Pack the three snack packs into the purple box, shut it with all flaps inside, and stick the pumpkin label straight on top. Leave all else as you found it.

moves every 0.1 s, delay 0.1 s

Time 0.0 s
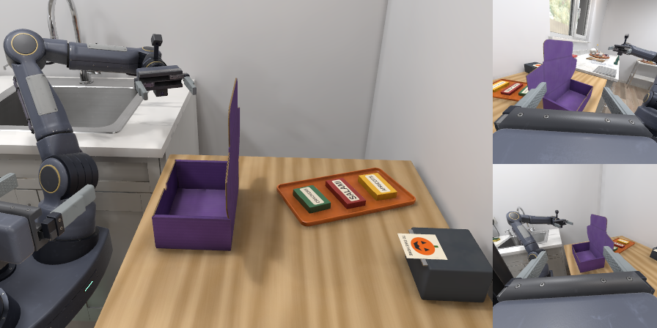C529 R436581377527507596596499473110e344589332 L456595507539507408408497460110e361577534

hold
R500498500 L499498500
R500493500e500494500 L499494500e500494500
R499487500e500487500 L500487501e500487500
R499481501e499481500 L500481501e501480500
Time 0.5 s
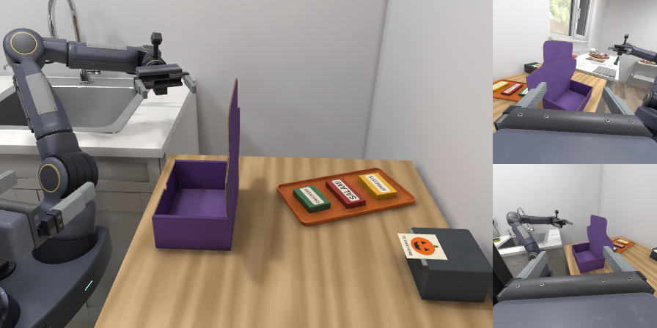C529 R437579377527507596596499473110e344588332 L456594507539507408408497460110e361577534

R499477500e500479500 L499477500e500479500
R500473500e501476501 L499473500e499478499
R500474500e501476501 L500473500e499478500
R499477501e500477500 L500476500e500478500
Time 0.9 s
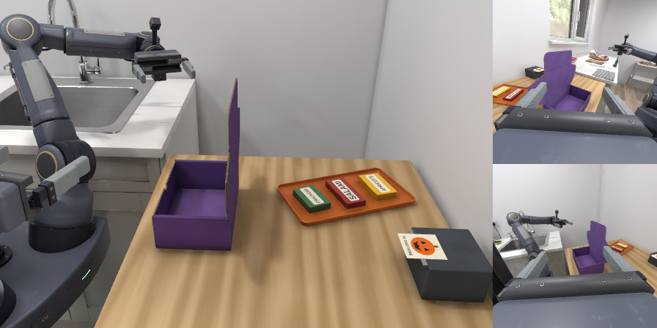C529 R437569377527507596596498473110e344580333 L456584507539507408408497460110e361568533

R499478500e500478500 L500478500e500478500
R499478500e500479500 L499479500e500478500
R500478500e500479500 L499478501e500479500
R500478501e500478500 L499479501e500478500
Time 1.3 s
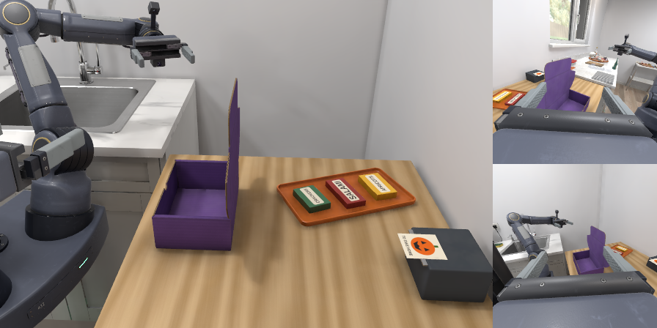C529 R436560377527507596596499473110e345570333 L456574507539507408408497460110e361559533

R499479500e500479500 L500479500e500478500
R499479500e500479500 L500479500e500478500
R499478500e500478500 L499477500e500478500
R500478501e500478500 L499478500e500478500
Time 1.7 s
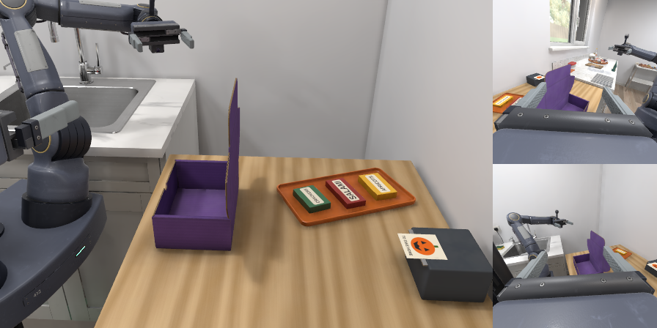C529 R436551377527507596596499473110e344562333 L456566507539507408408497460110e361550533

R500478501e500478500 L499478500e500479500
R499478500e500479500 L500479500e500478500
R499480500e499480499 L500481501e500479501
R499484500e499480498 L500484500e501479501
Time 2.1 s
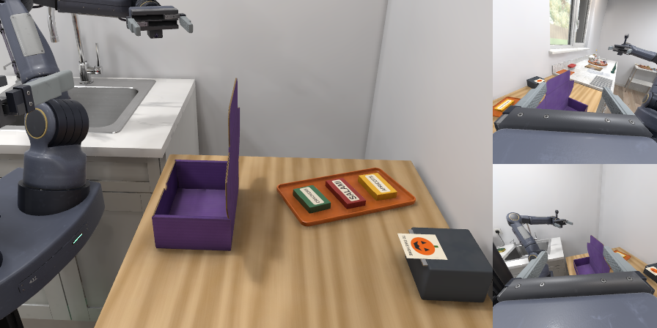C529 R436542377527507596596499473110e345552333 L456557507539507408408497460110e361541533

R500489500e499485499 L499489500e501484501
L499495500
hold
hold
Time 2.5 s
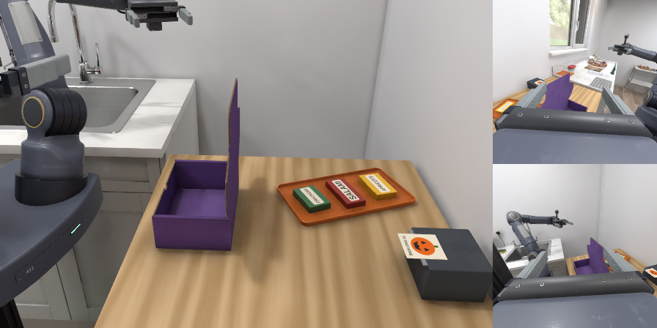C529 R437538377527507596596499473110e344546332 L456553507539507408408497460110e361535534

hold
R499499501
B501500502
B505503512
B513508529
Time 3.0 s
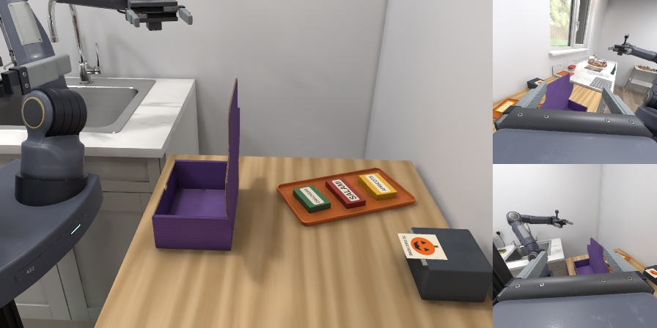C529 R437538377527507596596499473110e344547332 L456553507540507409408497460110e361535534

B522513547
B527516559
B529518564
B527517560
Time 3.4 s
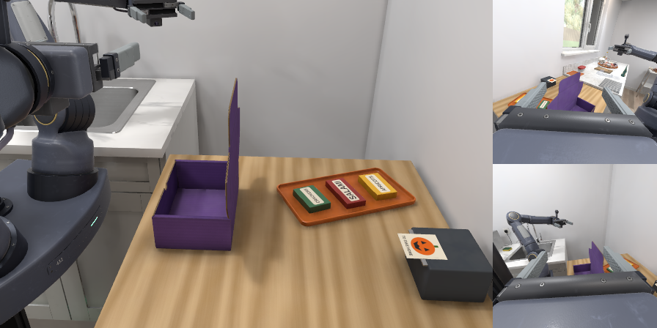C529 R456538391513507599599499487110e366547333 L457553522552507415415497448110e359535535

B522513549
B514509533
hold
hold
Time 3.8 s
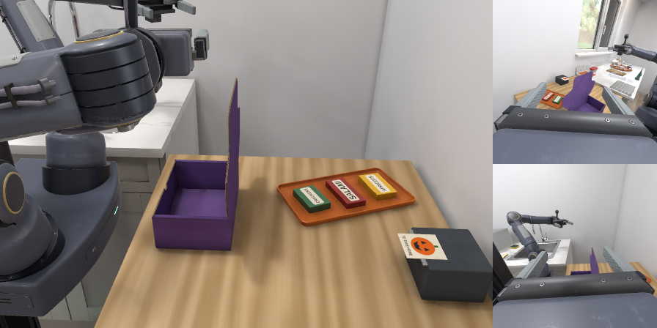C529 R472538406501507600600499499110e393547338 L457553536562507422422497438110e357535537

hold
hold
hold
hold
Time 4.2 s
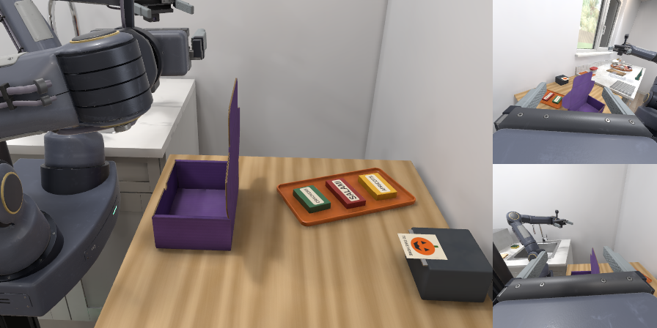C529 R471538405501507600600499499110e394547338 L456553536562507422422497438110e357535537

hold
R506508496501504500460 L509498496503498500491
R514519492503508500460 L522497492507495501500
R523531486505512499460 L537498486511493502500
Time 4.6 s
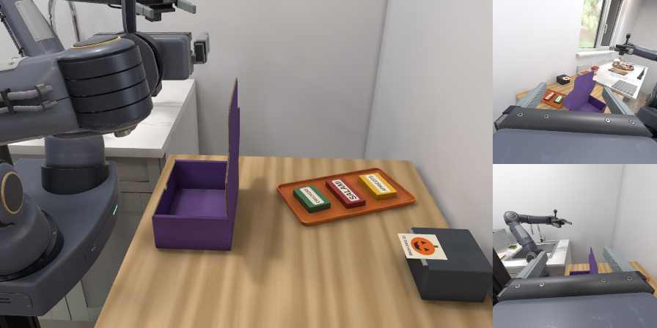C529 R473540405505506600600499495110e393547338 L458553535563509423423498436110e357535537

R529539484506515499500 L548500483513491503500
R532545483505518499460 L553504483514490503500
R531547485505520499460 L554509485513490503500
R528545488504520499473e495526484 L552516488512491502500
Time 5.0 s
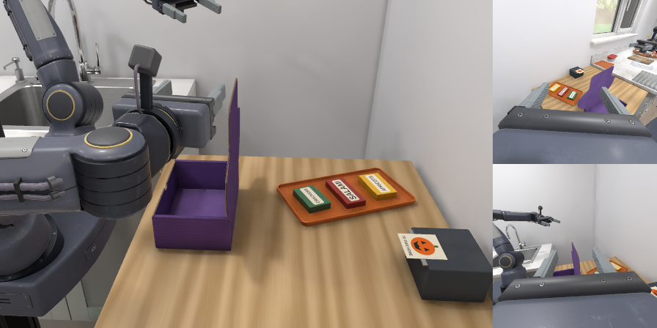C529 R485557398527498596596498473060e392554333 L478554528571525435431508428101e365530534

R526544490503520499500 L552522492511492503500
R523540493502520498500 L550528496510492503500
R521536496502520499500 L548533500510492503500
R519529498502520499500 L544537504509492503500
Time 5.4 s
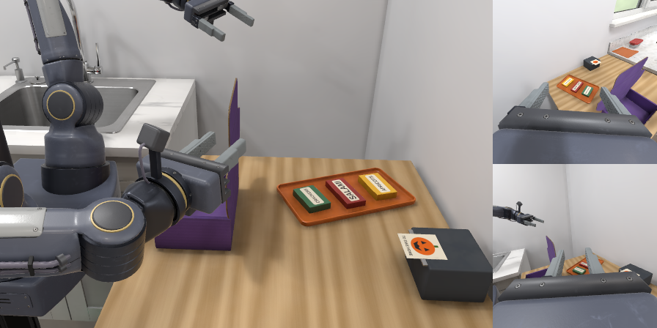C529 R497576395555492583583499444040e390568325 L502565526577539449440517422101e384524534

R518524498502520500500 L542539507508492502500
R516518499502520501500 L540541511508491502500
R514513500501520503500 L537542514507491502500
R512507500501520504500 L535543517507491501500
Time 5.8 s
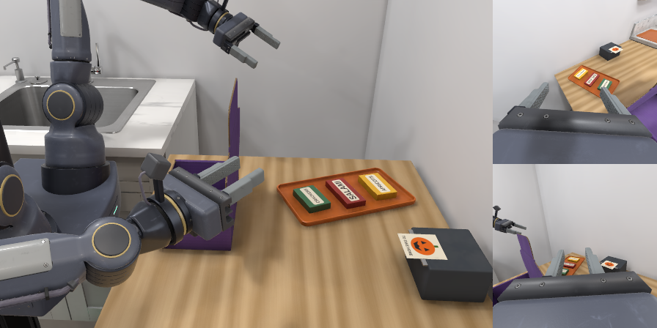C529 R503584394574490567567501426040e390581321 L517580528580546461447523418101e399522532

R510504500502519505500 L535543519506490501500
R508503500502519507500e523560499 L535543519506489500500
R505501500502518509500e529540504 L535541518505487500500
R501499502502518510500e531518504 L535538517503484500500e545514494
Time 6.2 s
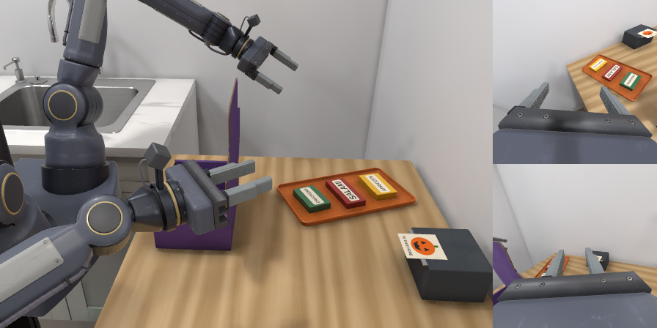C529 R508586394590496544544507411040e396606318 L532598535583550477458530414101e419524530

R498500503502517512500 L534534514501481500500
R495500505502516513500 L529528509499480502500
R491501506502515514500 L520521504497481504500
R485502509501514514500 L512514500495482505500
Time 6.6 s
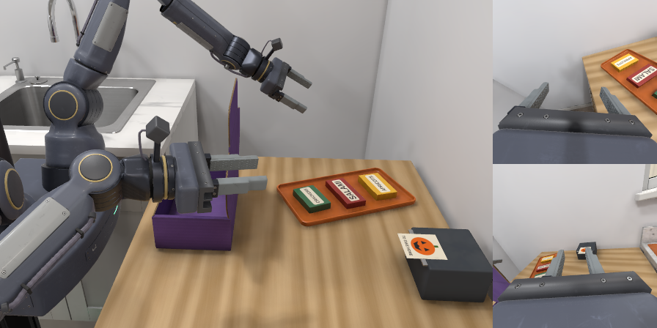C529 R507586396597511523521516404040e409607320 L545611540585552499481529406101e436530527

R480503511500514515500e529455509 L506511498494482507500
R476504513499513516500 L500508495492484509500
R472505514498513517500 L495507493491486510500
R468507516497511517500 L489506492490487512500
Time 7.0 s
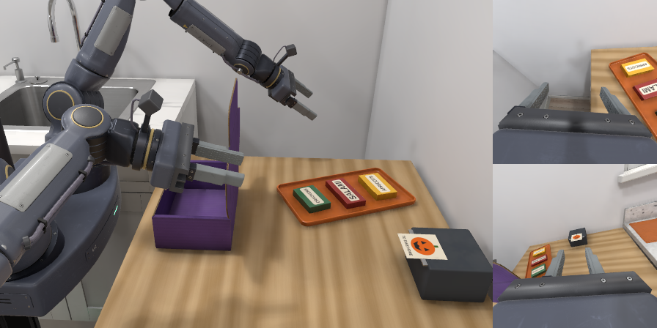C529 R498588401595531505499518402040e420589324 L547616538577562512501519402101e441531521

R466510518497509517500 L485506490490489513500
R467517521498506519500 L481505488490492514500
R470524525498504520500 L479504487490494514500
R476531529498499520500e530483528 L481502489492496512500
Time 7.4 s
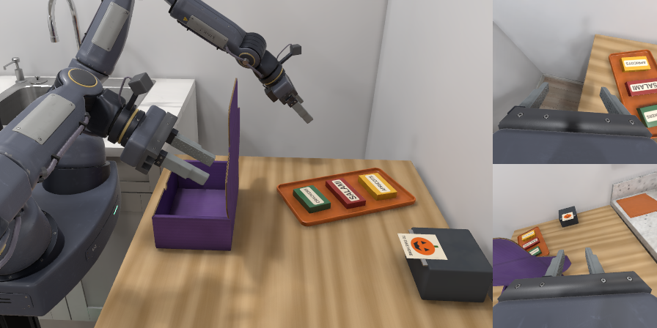C529 R485594409584554493484512402040e429569334 L541619534563577513513506401101e438532529

R481536533498496519500e534492528 L486501492494497509500
R483540536498493519500e536499529 L492500496496498505500
R483539537497492518500e537502530 L496500499
R485532530497492514500 L498499500500500501500
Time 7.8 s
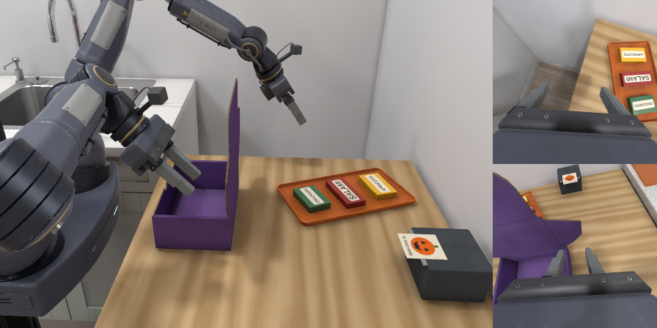C529 R477609422567574495488504401040e442564346 L537619531553584508517499401101e437532532

R488523522498494510500 L499499500
R492513512
R496505504500499502500
hold
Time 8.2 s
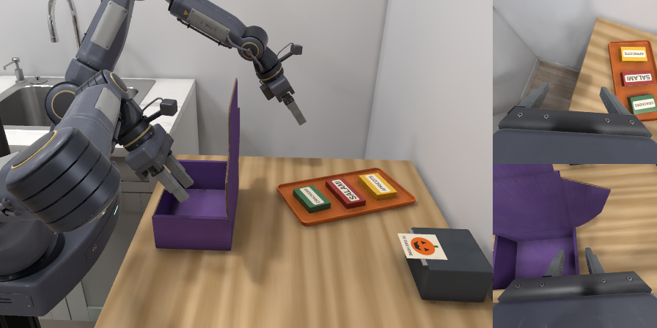C529 R473617430558582497494500400040e451565355 L537620531553585509516500401101e437532532

hold
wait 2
R499498500 L498499500
hold
L498498500
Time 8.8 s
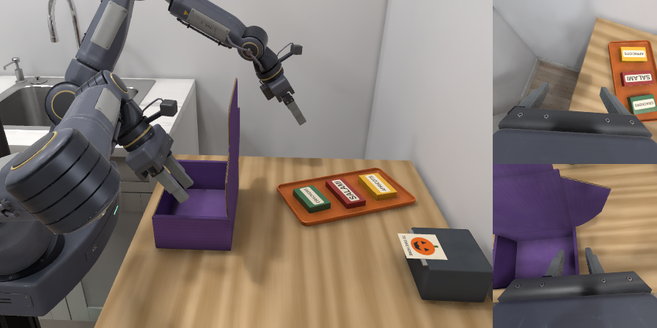C529 R473617430557582497494500400040e451565355 L536619531553585509516500401101e437532532

hold
hold
hold
R501509500500500500490
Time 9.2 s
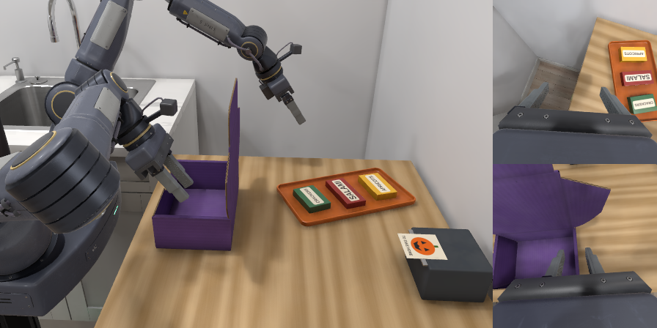C529 R473617430557582497494500400040e451565355 L536619531553585509516500401101e436532532

R503518499e507512499
R505526499e509517499
R506528498e509518499
R506527499500499500500e508517499
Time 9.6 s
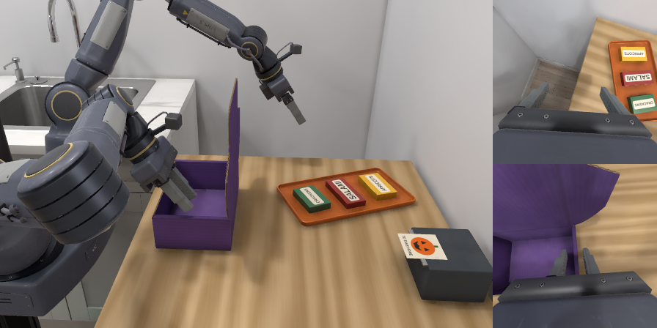C529 R475625430557582497494500400030e453569355 L536619531553585509516500401101e436532532

R506525499e507517499
R506522499500500500500e506515500
R505518499e505513500
R502511500
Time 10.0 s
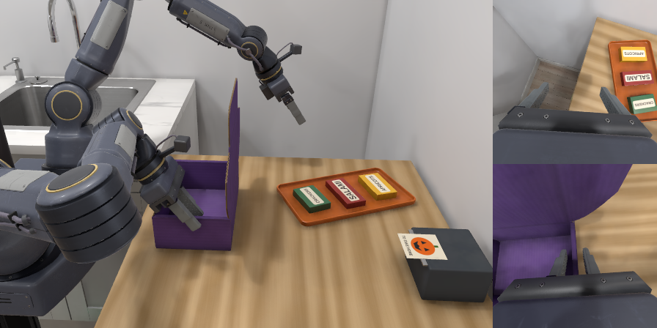C529 R478635429557582497495500400030e456576355 L536619531553585509516500401101e436532532

hold
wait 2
R499499500500500500477
hold
hold
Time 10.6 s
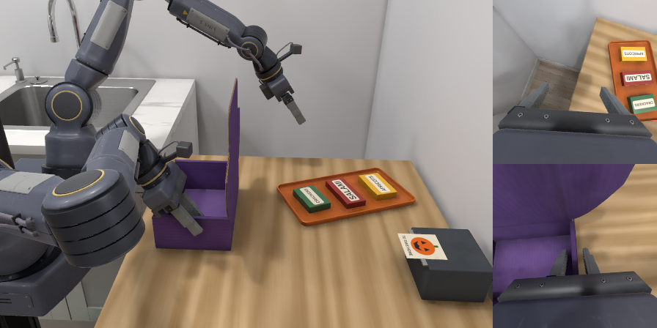C529 R479637429557582497495500400030e457578355 L536619531553585509516500401101e436532532

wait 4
R499499500500500500497
hold
hold
R499499490
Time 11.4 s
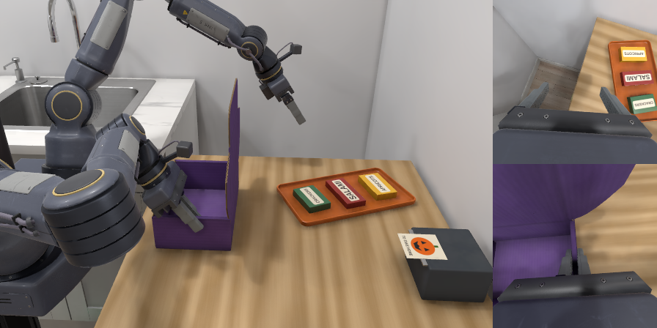C529 R479637429557582497495500400009e457577355 L536619531553585509516500401101e436532532

R498500479
R497500469
R496499466e465502464
R497499464e461504465
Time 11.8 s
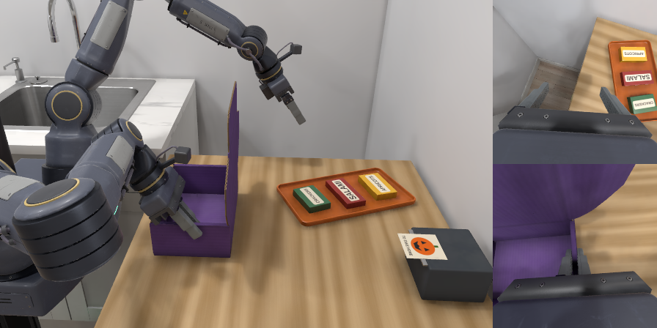C529 R478637422557582497495500400009e450577347 L536619531553585509516500401101e436532532

R497500463e456504465
R497499463e453503469
R497499464
R497500469
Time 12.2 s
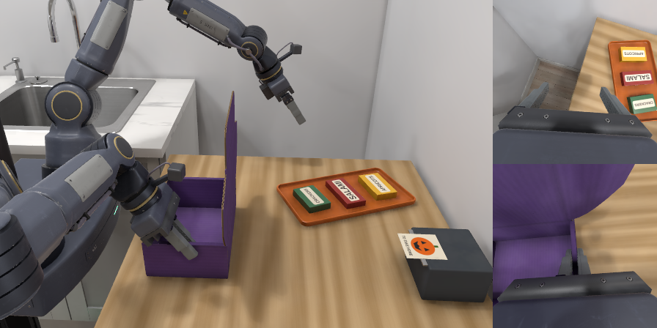C529 R477637407557582497495500400009e432578333 L536619531553585509516500401101e436532532

R498500475
R498499486
R499499495
hold
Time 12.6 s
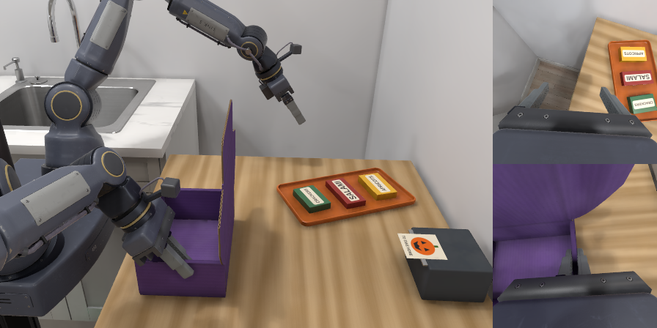C529 R477637397557582497495500400009e418579326 L536619531553585509516500401101e436532532

hold
hold
Le500503508
L499500500e499506515
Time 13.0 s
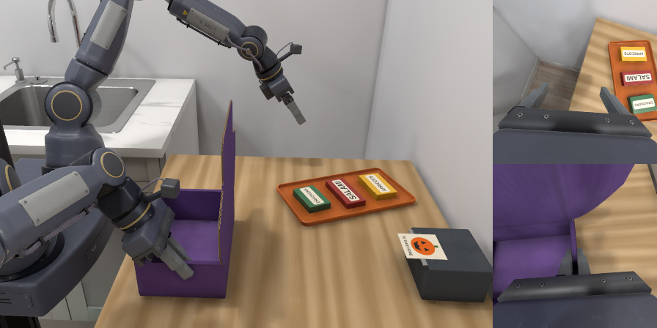C529 R477637397557582497495500400009e418579326 L536619531553585509516500401101e437532532

Le499508519
Le499509519
Le499510519
Le500511519
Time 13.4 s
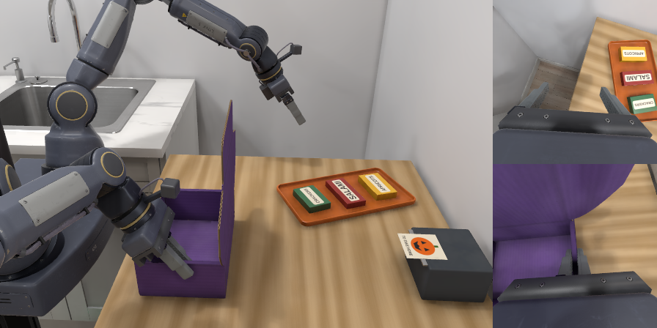C529 R477637397557582497495500400009e418579326 L536619531553585509516500401101e436535539

Le500512519
Le500513520
Le501515520
Le501516521
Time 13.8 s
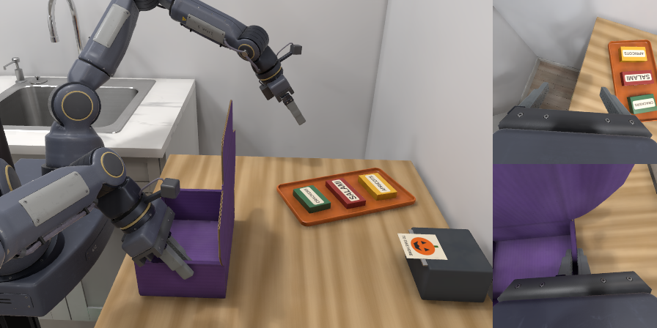C529 R477637397557582497495500400009e418579326 L536619531553585509516500401101e436541548

Le502518521
Le502520521
Le503523522
Le503523520
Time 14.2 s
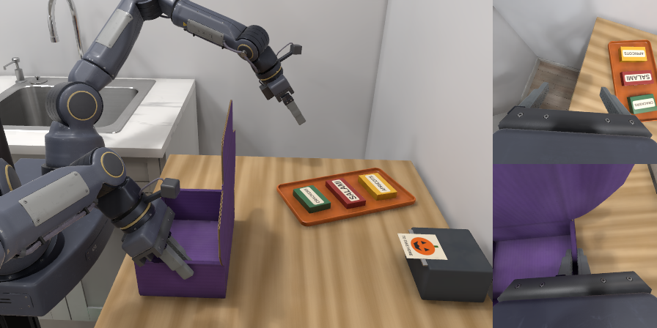C529 R477637397557582497495500400009e418579326 L536619531553585509516500401101e436549557

hold
L499499500
hold
hold
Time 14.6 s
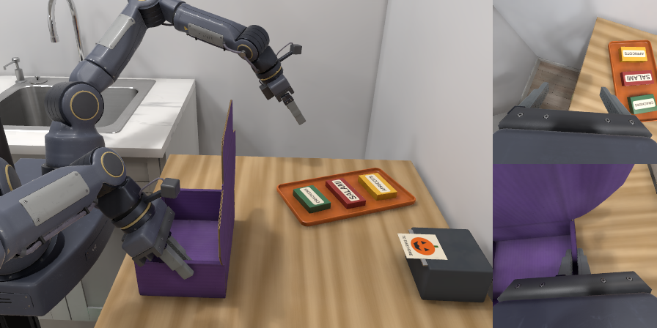C529 R477637397557582497495500400009e418579326 L536619531553585509516500401101e437552560

hold
R499499500500500499531
hold
R499500500500500500500
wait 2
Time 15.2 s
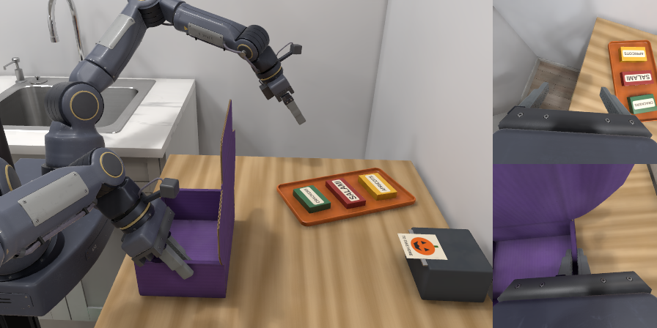C529 R477637397557582497495500400009e418579326 L536619531553585509516500401101e437552560

R499499500
hold
hold
R498496500 L499500497
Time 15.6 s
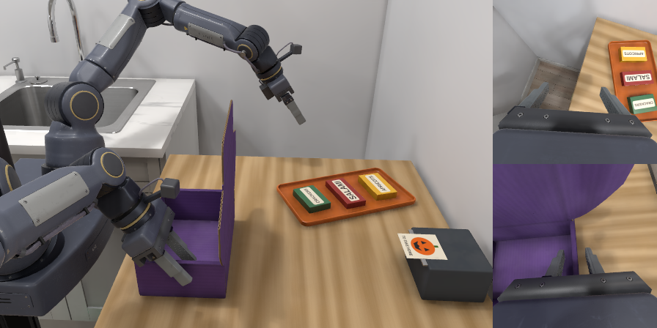C529 R477637397557582497495500400040e418579326 L536619531553585509516500401101e437552560

R496488500 L499501489500499500500
R493477499e488488500 L498502478500497500500
R490464494500499500500e474486498 L498504464500496500500e518502487
R491460485500497500500e461493494 L498505454500495501500
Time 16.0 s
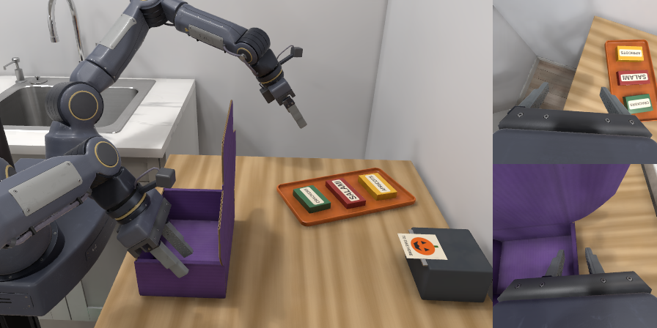C529 R475631397557582497495500400040e415576326 L536620525552585510519500402101e439552558

R498467470500493500500e451513488 L499506449499495501500
R504477457500491501500e450529486 L499505448499495501500
R508483450500490501500 L499506447500495501500
R509485450500489501500 L498506448500495501500
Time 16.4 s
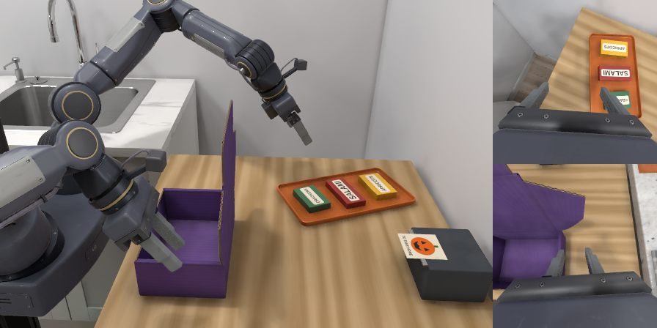C529 R475619384556583502505500400040e397579321 L536623505550585513526499403101e449553550

R509486450500489501500 L498506448500494501500
R508487451499489500500e484524498 L498506451500494501500
R508486451499489500500e491521498 L499506451500495500500
R508487455499490500500 L499505454499496500500
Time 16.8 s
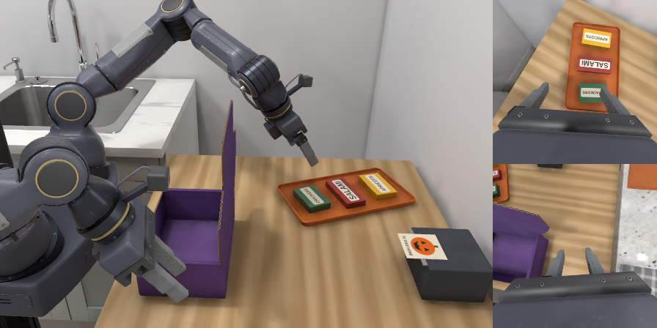C529 R479613363554583511520500402040e385590319 L536626483548586517534500406101e461556536

R506489464499492500500 L498504463499496500500
R504493476499495500500 L498503476
R501496490 L499501489500499500500
R500498499
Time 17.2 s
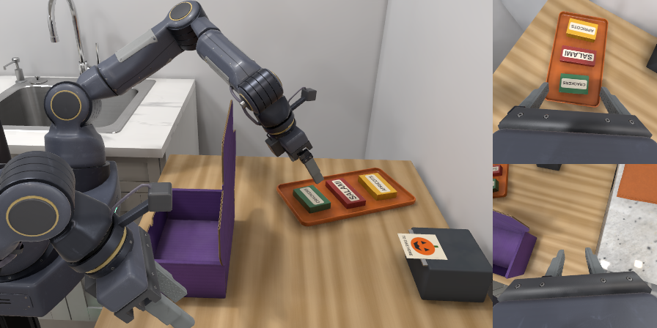C529 R482609349553583516530500405040e384594319 L536627469547586519538500407101e467558524

R499499502500500500500
hold
R499499501
hold
hold
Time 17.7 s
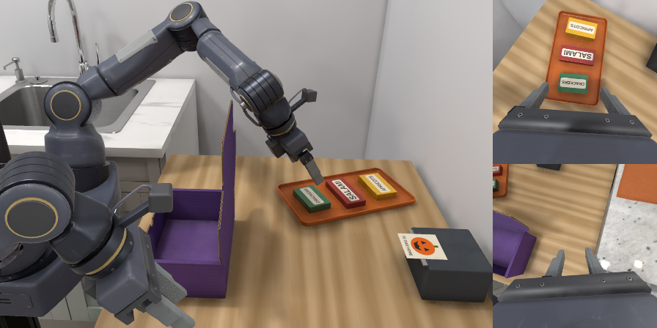C529 R482609349552584517530500405040e384594319 L536627469547586519538500408101e468559522

R499498502 L499499502
hold
L499499502
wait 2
L502510502
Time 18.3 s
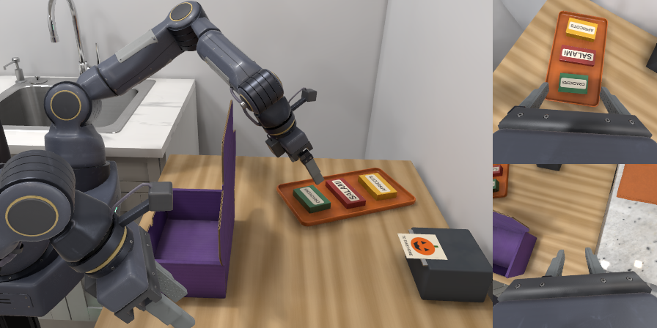C529 R482609349552584516530500405040e384594319 L536627469547586519538500407101e468559523

L505523504e508516501
L509538506
R500499502 L511543506500501500500
L509538505
